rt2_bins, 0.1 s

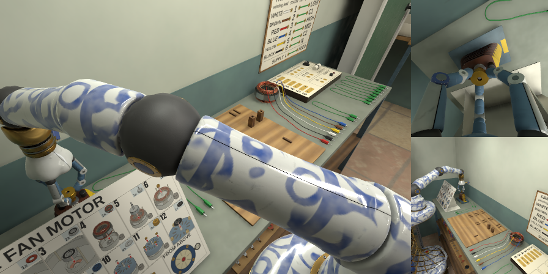R 683 159 148, 1 2 -100, -91 -42 -2, 27, tips 0 -22 146, 18 11 146, -19 10 147. Base. Camera 204 243 632, 44 -62 -65, -81 -58 0

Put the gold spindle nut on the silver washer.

0 128 128 128 128 128 129 233 128 127 128 131 129 130 126 129 129 128 128 128
